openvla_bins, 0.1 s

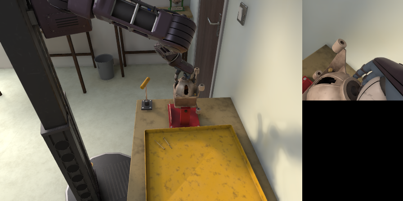R 156 -89 975, 4 78 63, 100 -3 -3, 46, tips 12 -1 104, 13 80 105, 6 36 63, -8 34 56, -18 33 50. Base. Camera 767, -4 -78 -62

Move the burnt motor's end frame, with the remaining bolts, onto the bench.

128 128 128 128 128 128 91 128 133 128 128 123 128 128 128 128 128 128 128 128 128 128 128 128 128
